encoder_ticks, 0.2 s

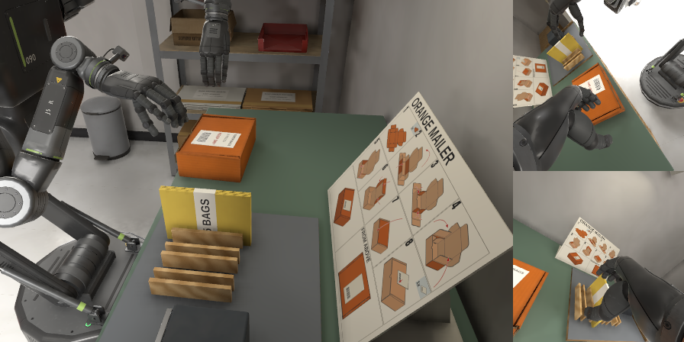R joints 31 24 -32 140 -14 -105 43, 450 -193 1016, 48 -13 -87, 83 -23 50, 70, tips 15 4 124, 21 89 125, 4 89 125, -13 90 121, -27 92 108. L joints 120 32 -122 89 -48 61 132, 476 127 1011, -4 25 -97, -2 97 25, 66, tips 15 -6 124, 21 -87 126, 4 -87 125, -13 -88 121, -27 -90 109. Torso joints 292. Base. Camera 703 -861 1370, -8 82 -56, 99 10 1
2399,2327,1683,3643,1886,852,2541,70,15,4,124,21,89,125,4,89,125,-13,90,121,-27,92,108,3410,2414,665,3059,1502,2740,3554,66,15,-6,124,21,-87,126,4,-87,125,-13,-88,121,-27,-90,109,292,0,0,2048

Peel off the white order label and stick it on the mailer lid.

2399,2327,1683,3642,1885,852,2541,70,15,4,124,21,89,125,4,89,125,-13,89,121,-27,92,108,3435,2470,670,3037,1512,2811,3503,74,15,-2,124,21,-92,126,4,-91,125,-13,-92,121,-27,-93,108,292,0,0,2048
